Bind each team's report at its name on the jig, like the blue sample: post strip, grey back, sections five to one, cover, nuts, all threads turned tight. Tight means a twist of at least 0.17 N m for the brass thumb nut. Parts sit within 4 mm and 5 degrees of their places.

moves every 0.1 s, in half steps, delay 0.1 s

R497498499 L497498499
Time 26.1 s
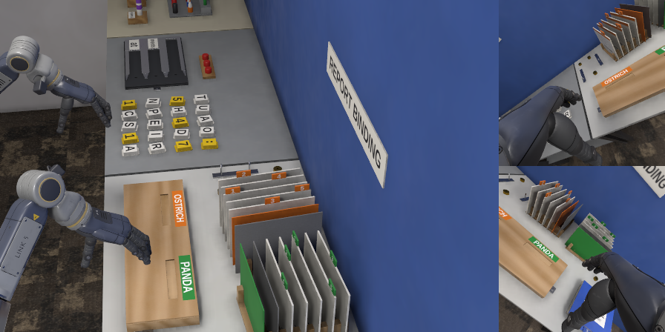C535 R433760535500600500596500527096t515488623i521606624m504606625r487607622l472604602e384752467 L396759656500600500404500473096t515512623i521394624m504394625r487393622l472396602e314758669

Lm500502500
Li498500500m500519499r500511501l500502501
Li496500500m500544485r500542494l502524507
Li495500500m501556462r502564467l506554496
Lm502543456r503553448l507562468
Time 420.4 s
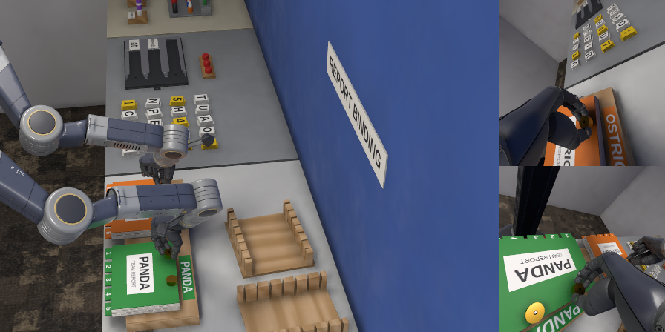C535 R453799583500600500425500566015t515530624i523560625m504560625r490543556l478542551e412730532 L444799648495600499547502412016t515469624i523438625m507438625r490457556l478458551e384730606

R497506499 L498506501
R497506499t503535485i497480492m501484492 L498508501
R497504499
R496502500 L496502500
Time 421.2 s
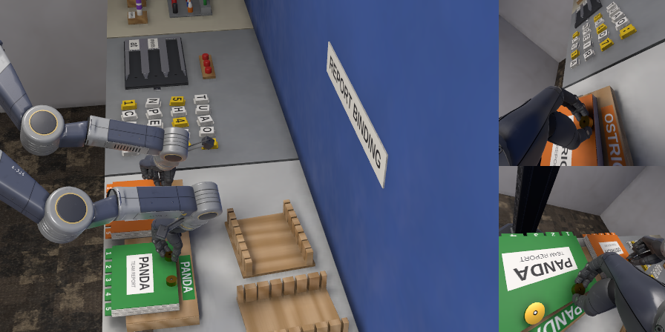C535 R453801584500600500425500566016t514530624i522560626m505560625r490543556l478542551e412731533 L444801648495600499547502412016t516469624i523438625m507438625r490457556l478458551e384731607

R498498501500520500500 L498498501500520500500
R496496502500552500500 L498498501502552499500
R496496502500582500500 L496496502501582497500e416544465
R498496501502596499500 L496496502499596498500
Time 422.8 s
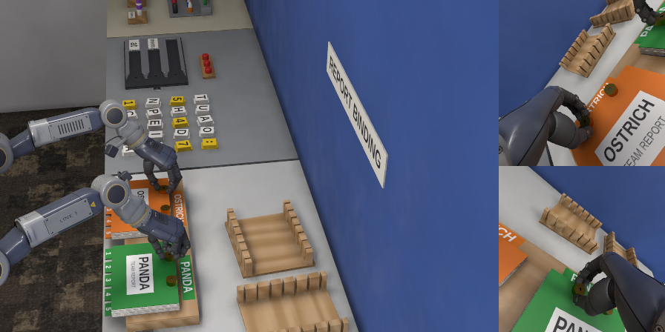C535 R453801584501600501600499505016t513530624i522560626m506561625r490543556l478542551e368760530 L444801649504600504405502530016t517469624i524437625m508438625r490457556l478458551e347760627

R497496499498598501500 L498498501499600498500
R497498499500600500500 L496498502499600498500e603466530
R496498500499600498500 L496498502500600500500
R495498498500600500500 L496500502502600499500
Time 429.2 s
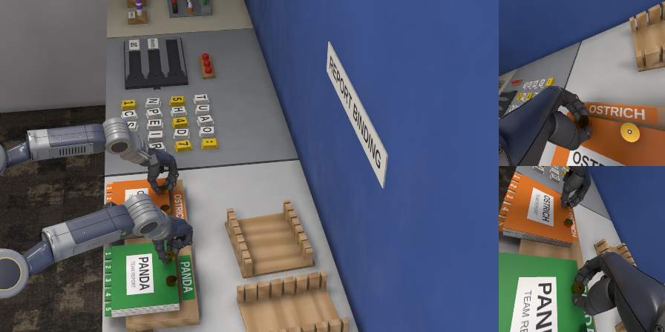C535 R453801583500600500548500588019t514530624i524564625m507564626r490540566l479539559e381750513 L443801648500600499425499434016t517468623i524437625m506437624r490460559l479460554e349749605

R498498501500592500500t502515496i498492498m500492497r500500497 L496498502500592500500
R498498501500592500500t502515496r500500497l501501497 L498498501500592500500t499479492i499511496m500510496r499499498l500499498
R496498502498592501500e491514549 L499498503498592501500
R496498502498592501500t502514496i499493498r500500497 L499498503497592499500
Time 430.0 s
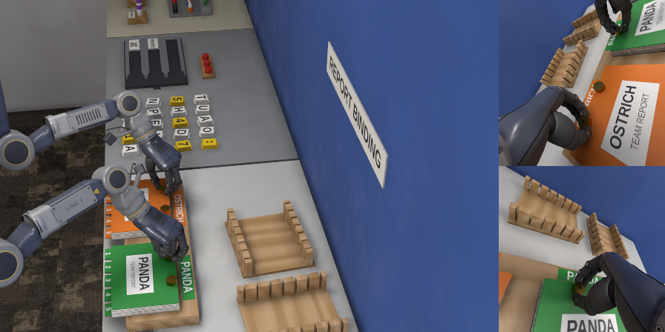C535 R453801584500600501595500469018t514531624i524563625m506564625r490540559l479540553e375758532 L443802648500600500421500562017t515469623i524437625m506437625r490458556l478458551e361756627

R496498502498592501500t501510498i499495499 L496496502500592500500
R496498500500592500500t502512497i499493498m500494498r499501499l500501499 L496496502500592500500
R496498500500592500500i499494498l500501499 L496496502500592500500e572458543
R496498500501592502500t502510497i499495498r499501499 L496496500500592500500
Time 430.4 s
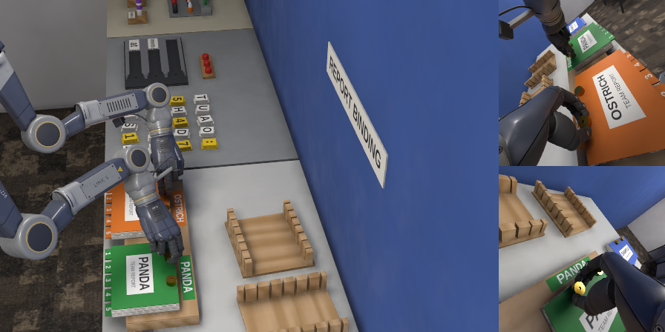C535 R453801584501600500553500415018t514531624i524563626m507564626r490541557l479541552e389752545 L444802648500600499479501598017t515469623i524437625m506437625r490457556l478458551e377750636

R497498499501592502500t501508498m499495498r500501499 L499496498500592500500
R499498498500584500500t501507498i499496499m499496498 L498496496500584500500
R497498499500552500500t501509498i499495499m499495498 L496496497499552498500
Rt501511497i499494499m500494498r500501500 Lt498484494i499508497m500509496
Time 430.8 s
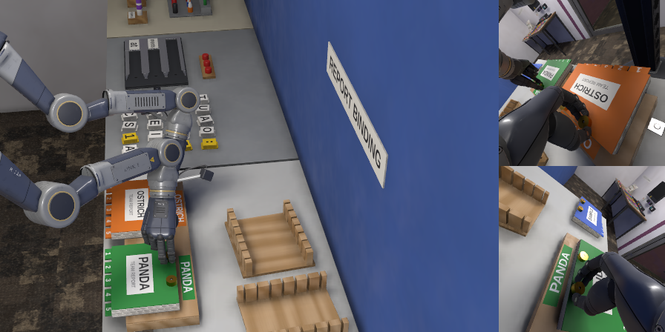C535 R453801584500600500488500401018t514531624i524563625m506564626r490542556l478542551e398743560 L444802648500600499545501589017t515469623i524437625m506437625r490457556l478458551e390741645

Rt501512497i499493498 Lt498488496i499507498m500507497
Rt501511497
R497498499500500500500t501510497 L497496499500500500500t499486496i499506498
Rt500509498i499495499m500495498
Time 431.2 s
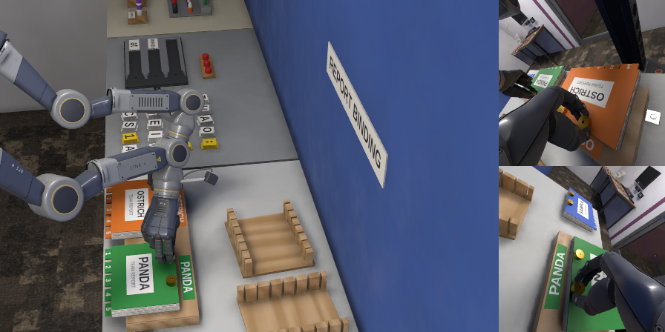C535 R453801584500600500480500402017t514531624i524563626m506564626r490543556l478542551e399742561 L444802648500600499552501586017t514470623i524437625m506437625r490457556l478458551e390740645

Rt500504499i500497499m500498499 Lt500493498i499503499m500504499
R497498499500496500500t500501500i500500501m499500500 L497496499500496500500t500501500i500501500m500501500
R497498499500490500500t500499500i500501500m500501500 L497496499500490500500t500502500i500499500m500499500
R496498500500484500500t500497500i500503500m500503500 L497498499500484500500t500503500i500498500m500497500
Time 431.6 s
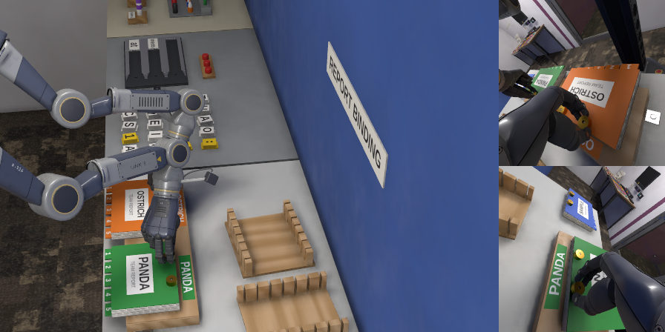C535 R453801584500600500481500402019t514530624i524564626m506564626r490543556l478542551e399742561 L444802648500600499551501586019t514470624i524437625m506436625r490457556l478458551e391739645

R496500500500460500500t500496500i500504499m500504500 L496498500502460499500t500503500i500497500m500497500
R497498499501424497500t500496500i500504500m500504500r500499502l500499501e472536442 L496496500500424500500
R495496498502400499500i499503500r500500504l501497503 L496496500500400500500i500498500
R493496499500394500500t501498500r500499504l501498505 L495496498500394500500m500499499r500501502l500501501e436542447
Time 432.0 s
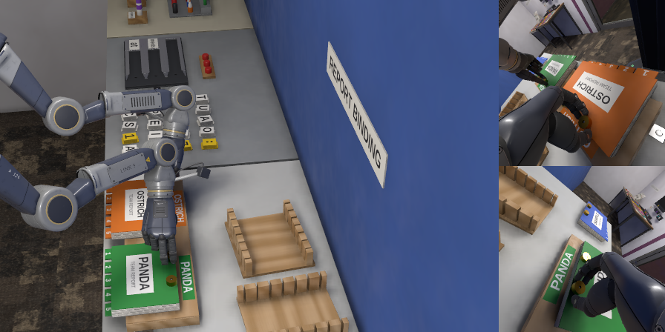C535 R453801584500600500514500401026t514527624i524568626m506568626r490543557l478541551e395747554 L444801649500600499520501598025t514473624i524434625m506433626r490457556l478458551e385745642

R496496497500392500500 L495496498500392500500
R499494498500392500500i500499500r500497504l500500503 L497496499501392502500t501501500i500499500m500499500r500502506l501502505
R499496498500394500500r500498504e429528432 L500496500501394502500r500501504l500501504e413532458
R499498498499396498500r500499504l500500502 L502496499500396500500l500501503
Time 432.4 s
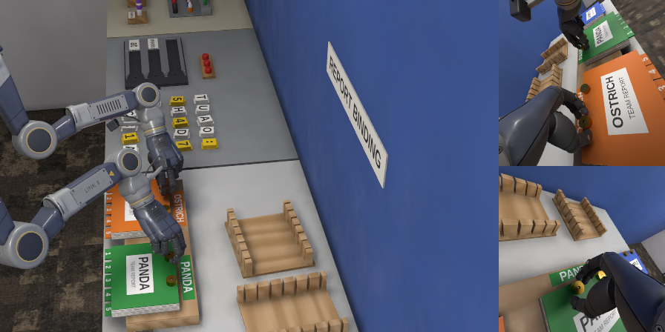C535 R453800584499600500582501442029t515525624i523569626m506569626r490541561l479539556e382756537 L443801648500600500443500582027t514474624i524432625m506432625r490459558l478460552e368754631

R501498497499398498500r500500502 L499498498500398500500t500501501r500500502l500500502e411522477
R501498497502402499500r500500502l500500502e461504457 L498500496500402500500r500500502
R501500497502404499500 L498500496500406500500l501500502
R500502496500404500500e523476438 L500500496500404500500r500500502e466490457
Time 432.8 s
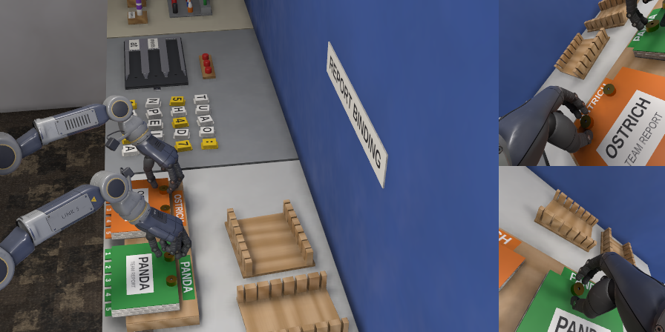C535 R453800584500600500599500515029t515525624i524568626m506569626r490540565l478539558e369759527 L443800649500600500402500519029t515476624i524432625m506432625r490459562l478461556e349759625

R500502496500404500500 L499500494500402500500r500500502l500500502
R501500493500402500500l501500501 L498500492500402500500r500500502l500500502
R500500496501402502500 L499500494499402503500r500500502
R502498499499400503500 L500498496499400503500
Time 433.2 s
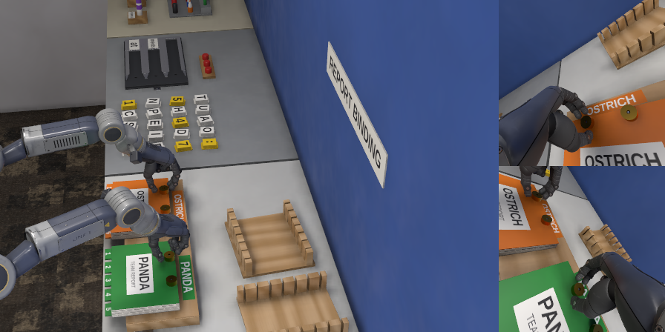C535 R453801584501600499563500577029t515525624i524568626m506569626r490540566l478539559e378752513 L443801648501600499414500449029t515476625i524432625m506432625r490459564l478461558e346754612

R501496502501398502500 L500498500501398502500r500501501
R502494504501396502500 L501498502501396502500
R500494504501394502500 L501496502500392500500
R500498504500392500500 L501498502500392500500
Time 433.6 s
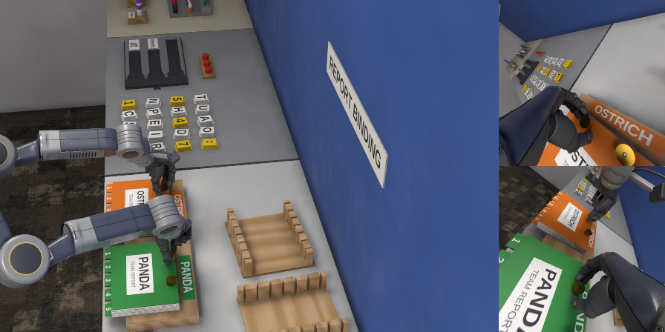C535 R453801583500600499492501600029t515525624i524568626m506569626r490540566l479539560e397740513 L443801648500600499473499404029t515476625i524432625m506432625r490460566l478461559e360742600

R498504501502392499500 L498504501501392502500e616440533
R496504502502420499500 L499504503501420502500
R497500504500464500500 L499498503500464500500
R496498500500492500500
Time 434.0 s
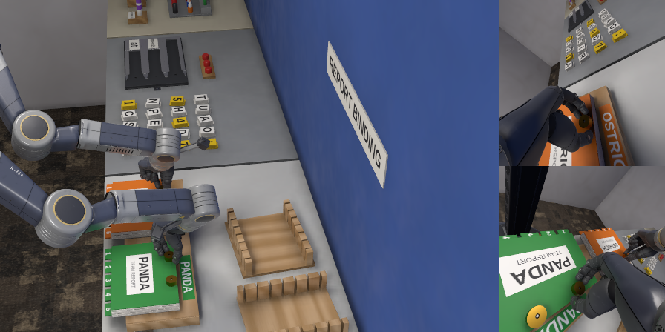C535 R453802584500600500427500569029t515525624i524568626m506569626r490540566l479539560e412729531 L444802648500600500545500411029t515476625i524432625m506432625r490460566l478461559e381731604

hold
hold
hold
R501500502497502499500t500505500i500494500m500494500 L502502504500502500500t500494500i500504500m501505500
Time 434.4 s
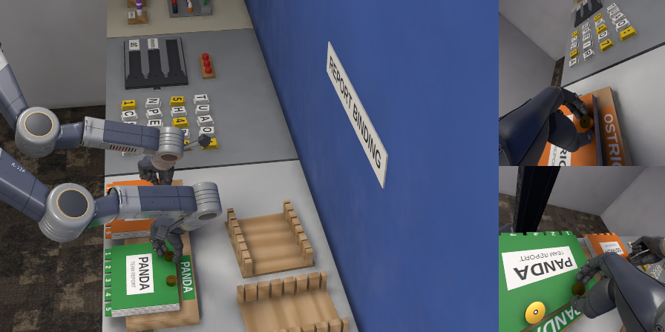C535 R453801583500600500425500566029t515525624i524568626m506569626r490540566l479539560e413729532 L443801647500600500548500412029t515476625i524432625m506432625r490460566l478461559e382730605

R501500502497504499500 L502504504500504500500
R498498501500504500500t500505500m500494500 L499502503500504500500t500494500i500504500m500505500
R497496499500512500500t500503499i500497499m500498499 L497498499499510498500t501496499i500501500m500502499
R497498499499542498500t501510497i499493498m500495497r500500498l500500498e480516454 L497498499499542498500t502485495i499505498m499506497r500499498l501500499
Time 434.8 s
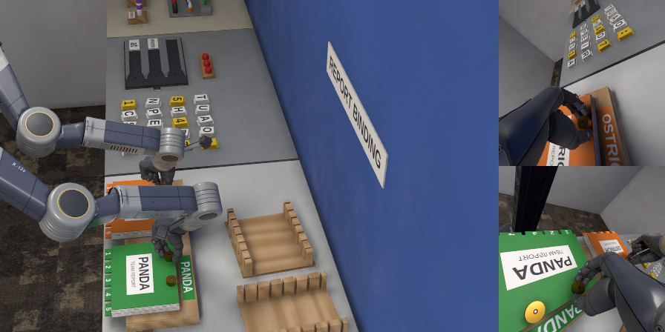C535 R454802584500600500426500568021t515529624i524565626m506564626r490540566l479539560e413729532 L444802648500600500546500411021t515471625i524435625m506435626r490460566l478461559e382731605

R497498499499574498500t501512496i499493497r500500497 L498498501500574500500t502477491i498509497m500511495r500500497l501500497
R495496498500588500500t502513496i498492497m500495497l501500497 L496496500502588499500i498509497e414542475
R496496500502592499500t503517495i498490497m500493497r500500497l501500497 L496496502501592497500t501474489i498511496m500513494r500500497
R496496502502592499500t505521493i498487496m499489496r500500497 L497496504499592498500t501473489i498513496m499515494r500500497l500500498
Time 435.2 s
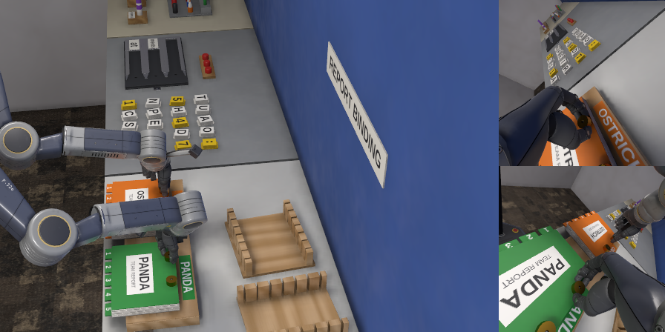C535 R454802583500600499465501594018t514531623i524564625m506564625r490540564l479539558e404735519 L444802648500600499501499400017t516468624i523437625m506436625r490460563l479461557e368738600

R496496502499592498500t505525490i498485495m499488495r500500497l500500498e428540462 L497496504500592500500l501500498
R496496502499592498500t505525490i497483495m499487495r500500497l500500498 L497496504502592499500t501474489i499512496m500514494r500500497l501499498
R496496502500592500500t505523492i497484495m500489496l500500498 L497496504502592499500t500476491i499510497m500511495l500499498
R496496502502590499500t505521492i497485495m500491496r500501497l500501498 L496496502501592497500t499479492i499508497m500509496r500500497l500500498
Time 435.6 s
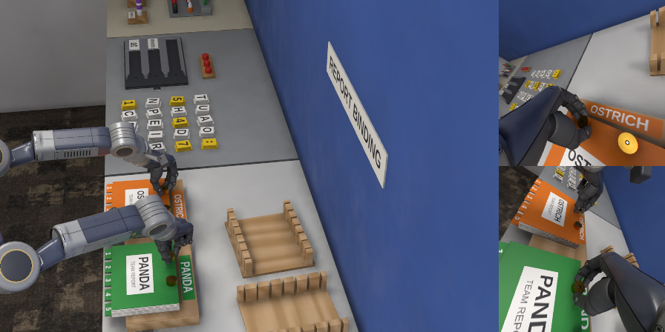C535 R453802583500600499533501594016t514532623i524564626m505562624r490540560l479539555e387745510 L444802648500600499437499422016t516468624i523437625m505437625r490460561l479460555e352747603

R496498502499590498500t505517494i498488496m501493497l500501498 L496498502499592498500t499482494i499506498m500508497r500499497l500500498
R496498502499592498500t504513496i498490497m501496498 L499498503500592500500t498485494i499505498m500507497l500499498
R497498504499594498500t503509498i499492498m501497499r499501498l500501498 L499498503500592500500t498486495i499504498m500506497
R497498504498592501500t502507498i499494498m500499499 L497498504497592499500t498487496i499503499r499499499e539508543
